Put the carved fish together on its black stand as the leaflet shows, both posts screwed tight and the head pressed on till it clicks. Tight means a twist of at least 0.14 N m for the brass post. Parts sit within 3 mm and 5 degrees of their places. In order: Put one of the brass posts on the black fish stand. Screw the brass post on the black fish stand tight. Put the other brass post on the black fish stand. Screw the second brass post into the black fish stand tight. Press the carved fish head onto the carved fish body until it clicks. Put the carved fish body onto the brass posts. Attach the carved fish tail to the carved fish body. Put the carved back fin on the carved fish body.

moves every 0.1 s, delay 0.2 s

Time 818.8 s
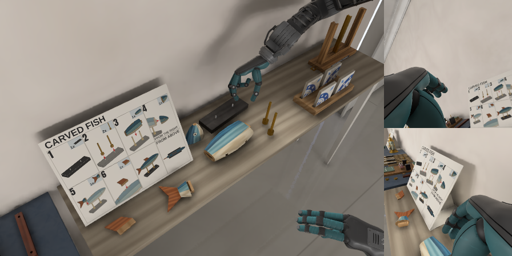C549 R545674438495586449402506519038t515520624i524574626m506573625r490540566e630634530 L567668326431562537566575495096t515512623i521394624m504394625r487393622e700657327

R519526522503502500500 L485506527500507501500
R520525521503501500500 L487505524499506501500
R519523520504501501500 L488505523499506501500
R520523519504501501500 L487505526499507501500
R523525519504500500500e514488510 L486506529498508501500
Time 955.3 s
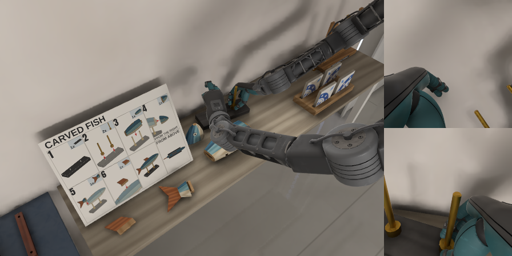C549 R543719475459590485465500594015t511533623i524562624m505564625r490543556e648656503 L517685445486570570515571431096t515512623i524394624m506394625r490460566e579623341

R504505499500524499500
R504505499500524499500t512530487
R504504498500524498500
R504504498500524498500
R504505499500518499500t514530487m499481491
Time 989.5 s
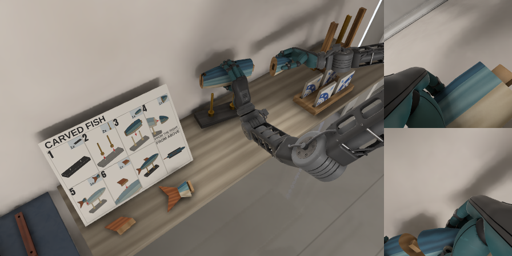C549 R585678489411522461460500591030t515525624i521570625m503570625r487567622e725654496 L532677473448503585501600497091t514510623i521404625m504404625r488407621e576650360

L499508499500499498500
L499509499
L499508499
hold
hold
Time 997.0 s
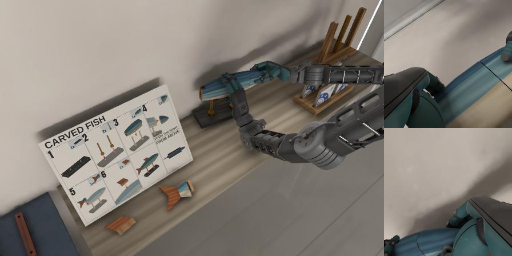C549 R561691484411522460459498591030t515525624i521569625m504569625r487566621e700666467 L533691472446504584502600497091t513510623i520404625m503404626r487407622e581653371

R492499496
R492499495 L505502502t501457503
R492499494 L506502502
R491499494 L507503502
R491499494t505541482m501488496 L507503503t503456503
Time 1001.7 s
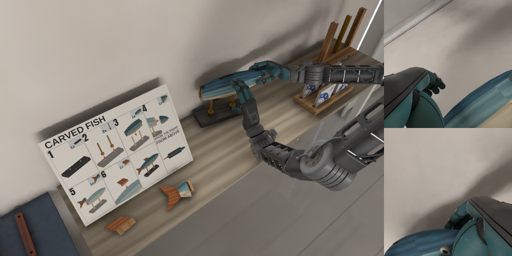C549 R561691485411521460459498591051t515514624i521579626m504580625r487580621e701666467 L540691459446504584501600497096t515520619i521387620m504386621r488386617e581653355

Lt500494504i502506504m502505503r500559489
Lt500493504i502506504m502506504r502566463
Lt500495502m502505502r503545449
Lm501503501r502515462
hold
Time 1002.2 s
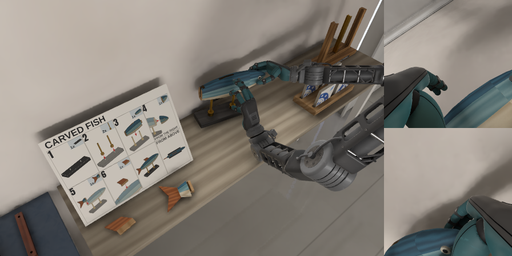C549 R561691485411521460459498591051t515514624i521579626m504580625r487580621e701666467 L541691459446504584501600497096t515514622i523393624m506391625r489453594e581653355

Lr500500495
hold
hold
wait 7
Le505503499
Le511506498
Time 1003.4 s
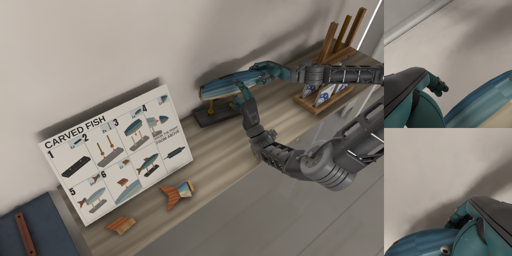C549 R561691485411521460459498591051t515514624i521579626m504580625r487580621e701666467 L540691459446504584501600497096t515512623i524394624m506393625r490460566e581653355

Le514508498
Le515508498
Le516508499
Le517508500
R501500501 L499500498498499500500t500489502i500508501m500506500e517507496
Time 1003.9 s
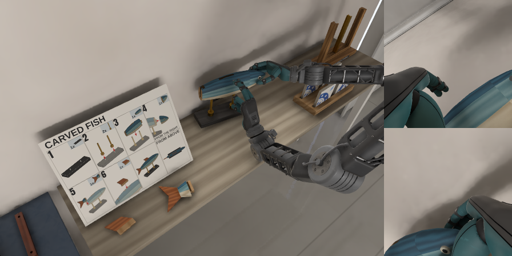C549 R561691485411521460459498591051t515514624i521579626m504580625r487580621e701666467 L540691459446504584501600497096t515512623i524394624m506393625r490460566e588657354

R506499503 L492501487490495497500t500482501i500516501m500513500e516502475
R512497505 L485501476481491494500t500484501i500514501m500512500e513495455
R518496506 L482502470478490493500t500488500i500512500m500512500e511490452
R521495508 L483501472479491493500t500493500i500510500m500512500
R524494512 L484501476481492493500t500494500i500504500m500511500
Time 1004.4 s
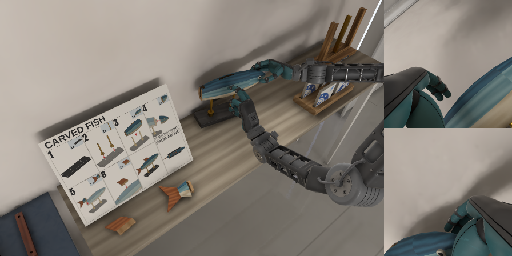C549 R566690487411522460459498591051t515514624i521579626m504580625r487580621e706665471 L535693450439526574510596474069t515494624i524411626m506408625r490460566e596656339

R524494512 L485502477482493493500i500504500m500505500
R515496507 L486502478484494494500t500496500
R505498502 L486502479485495494500t501485498i499509499m500505499r500500498e521500488
L483502477485495492500t500494500i500503500m500504500r500500499
L482502476484495490500t500504500i500499500m500501500
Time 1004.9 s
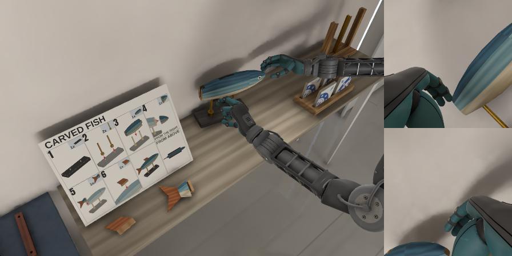C549 R575687491411522460459498591051t515514624i521579626m504580625r487580621e715663475 L526695437436555553525581447049t515484624i523420625m506418625r490460566e603653326

L484501478485496491500r500500501
L486502480487498492500e549522543
R500500501 L485504478488498491500i500499500e532517544
L482504474487498490500e511510531
L482504473487499489500e492503510
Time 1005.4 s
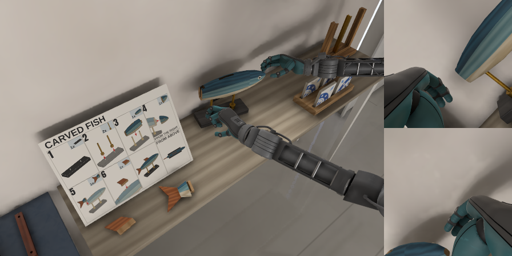C549 R575687491411522460459498591051t515514624i521579626m504580625r487580621e715663475 L517697425445577533540559430053t515487624i523419625m506419625r490460566e625662341

L482503475488499489500e480499498
L482503477489500490500
L484503480491501491500
L483504477491502490500
L481504474491503488500e466491487
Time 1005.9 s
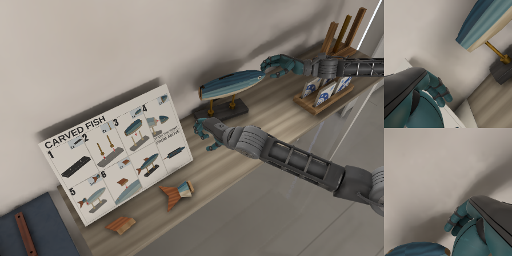C549 R575687491411521460459498591051t515514624i521579626m504580625r487580621e715663475 L509699411460591515549534420053t515488624i523419625m506419625r490460566e617662342

L481503475492503489500e464487482
L483502478494503490500e468486484
L484504478495504490500
L482504476495505489500
L481504474495506488500
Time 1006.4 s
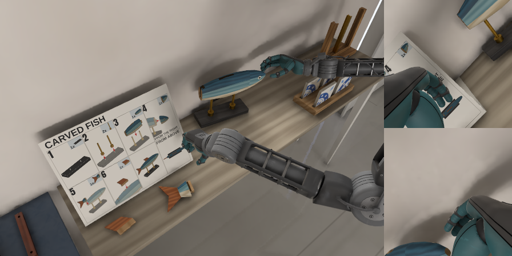C549 R575687491411521460459498591051t515514624i521579626m504580625r487580621e715663475 L500702397480598504549513414053t515488624i523419625m506419625r490460566e599656335

L480504473496507488500
L478505470497509488500
L478505469497509488500
L486503480498506492500
hold
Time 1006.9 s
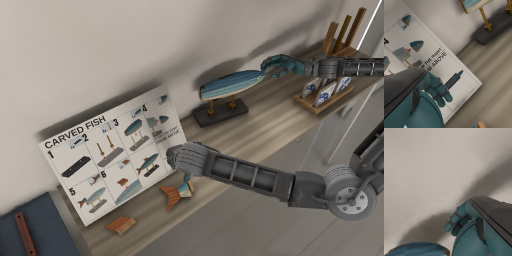C549 R575687491411521460459498591051t515514624i521579626m504580625r487580621e715663475 L490705382502600498537497407053t515488624i523419625m506419625r490460566e579646336

hold
L501501500
L499502499
L500515498500499499500
L503530498
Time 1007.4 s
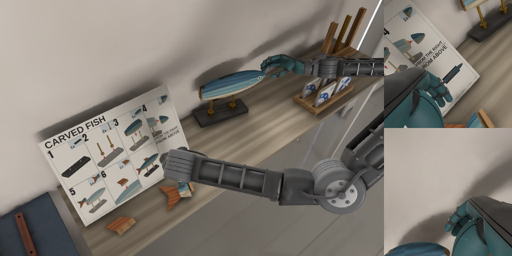C549 R575687491411521460459498591051t515514624i521579626m504580625r487580621e715663475 L488705380505600497535495406053t515488624i523419625m506419625r490460566e577644336

L504537499
L502535499500500500500
L500529499
L500523499
L501513499
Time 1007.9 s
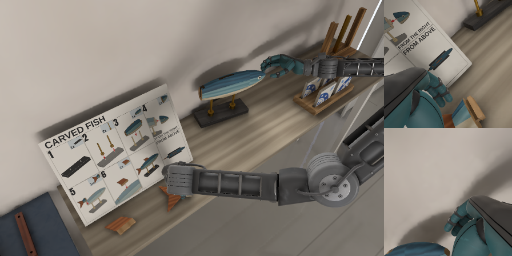C549 R575687491411521460459498591051t515514624i521579626m504580625r487580621e715663475 L490723379506600497535495407053t515488624i523419625m506419625r490460566e575646342

L501504500
hold
Lt500493500i500506500m500505500
Lt500487500i500512500m500512500
Li500512500
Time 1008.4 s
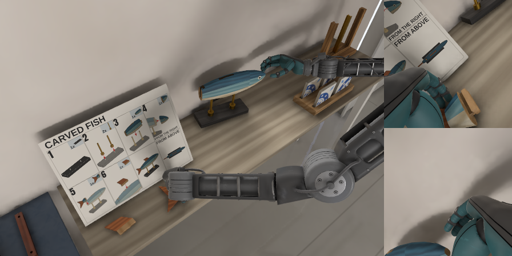C549 R575687491411521460459498591051t515514624i521579626m504580625r487580621e715663475 L490725379506600497535495407051t515486624i523420625m506420625r490460566e575646344

Lt500499500i500501500m500501500
Lt501491498i500502499m500501499r500500498
Lt501482496i499506498m499505498r500500497
Lt501479495i499510498m499509497
Lr500500497
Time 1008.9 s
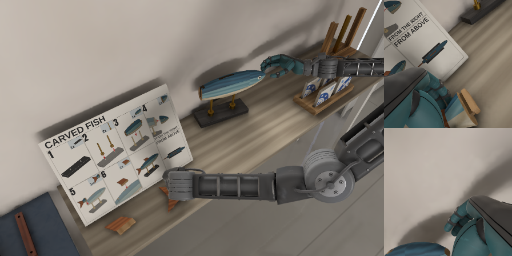C549 R575687491411521460459498591051t515514624i521579626m504580625r487580621e715663475 L490725379506600497535495407035t515477624i524427625m506427625r490460564e575646344

Lt502480495i499513498m500512497r500500497
Li499513497
Lr500499497
R500497500500499500500 L500499500
R503482501499495500500 L500492500
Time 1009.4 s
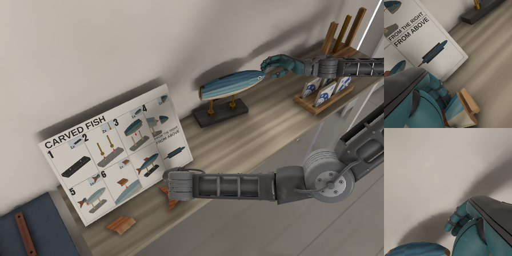C549 R575687491411521460459498591051t515514624i521579626m504580625r487580621e715663475 L490725379506600497535495407034t515477624i523428625m507429625r490459559e575646344

R507466502499490500500 L500484501t501478495i499511498m499510497r500499497
R513460503498487500500 L500480502e505501493
R515461500498486501500 L501479501501500500500
R515468496498488503500 L504473504507499503500
R515477494498491504500 L507467508512498506500
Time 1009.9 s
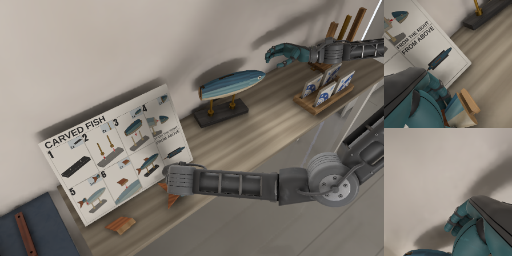C549 R580671491419520445444500583051t515514624i521579626m504580625r487580621e721652504 L490717380506600498535496407034t515477624i523428625m506428625r490458556e577646340

R518482492498493505500 L509467509514499506500
R520483491497494506500 L508470510513499506500
R522486489497496508500 L506472510512499506500
R524490487497498508500 L507474509512499506500
R523494486498500507500 L506476507511499505500
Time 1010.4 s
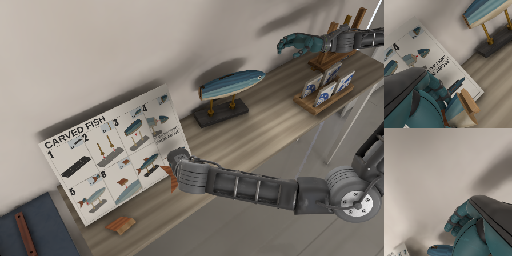C549 R590660486425509434434497575051t515514624i521579626m504580625r487580621e731649502 L493701386494598520537521409034t515477624i523428625m506428625r490458556e588650333

R521496488498501506500 L506478507510499505500e515509503
R523499486498503506500 L506475509511499505500
R528501483498506506500 L507473510512499506500
R529505482498508505500 L506474508511499506500
R526506483499508504500 L506478507510499505500
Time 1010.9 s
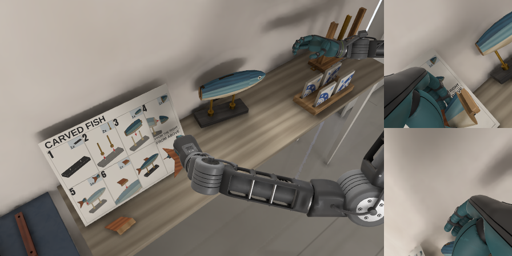C549 R605658477421497439439492579051t515514624i521579626m504580625r487580621e744652476 L497685391483589542535545418034t515477624i523428625m506428625r490458556e596655334

R525508484499509502500 L506477509511499505500
R526509483499510501500 L507474510512499505500
R528512480499511499500 L507475509512499506500
R528515479499511498500e508471445 L506476508511499506500
R527515480500511497500e508470458 L506477509510499505500
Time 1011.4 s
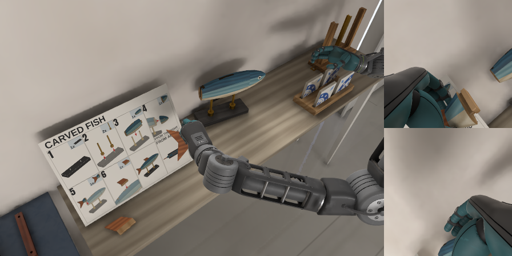C549 R618663469412495453453492588051t515514624i521579626m504580625r487580621e750643439 L499673396474578557532563429034t515477624i523428625m506428625r490458556e603658337

R525515482500510496500e506471465 L505477510510499505500
R525518480500510494500e504470467 L506475510512499506500
R526521479500510493500e503470471 L506474509512499506500
R524519482500509494500e508478488 L505480507509499504500
R518516486500507495500e517490513 L503488505506499503500
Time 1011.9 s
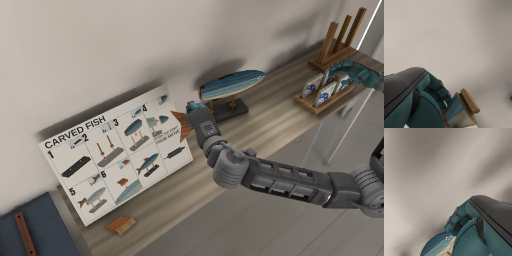C549 R632672459404504471471496596051t515514624i521579626m504580625r487580621e753626419 L502659401466562571526579444034t515477624i523428625m506428625r490458556e609662344

R515516488501506494500e521498527 L502492505504500502500
R516516488501505494500e518499526 L502492504504500502500
R518519485500506494500e513499522 L503488504506500503500
R521522483500508492500e510498518 L505479507509499505500e506500501
R520521485500507492500e506499511 L506475510511499506500e507500494
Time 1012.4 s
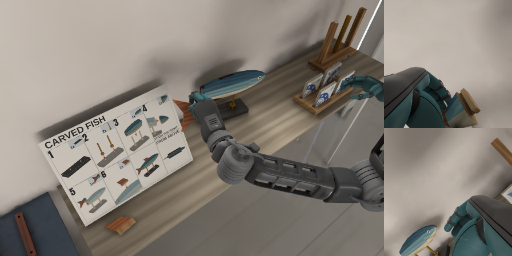C549 R642682452402514483483498598051t515514624i521579626m504580625r487580621e762623429 L504652404462553576523585453034t515477624i523428625m506428625r490458556e611663348

R511512491e503500504 L506477509511499505500e506500495
Re500500501 L506478509510499505500e505500498
L506477510511499505500e504500497
L506475511512499506500e503500498
L506474511512499506500e501500500
